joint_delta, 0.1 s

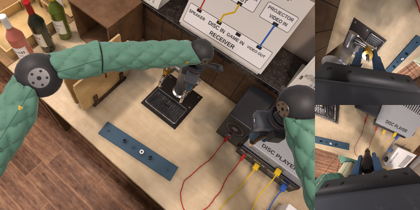R joints -35 106 63 106 112 -111 -156, 603 -535 392, 0 0 -100, 17 -99 0, 26. L joints 118 -12 -120 59 -47 77 142, 839 -308 208, 0 0 -100, -100 9 0, 28. Torso joints 572. Base. Camera 269 -274 1073, 45 7 -89, 27 -96 6

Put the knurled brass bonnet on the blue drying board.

R500500500500500500500474 L503500502498501504498473 B500500500
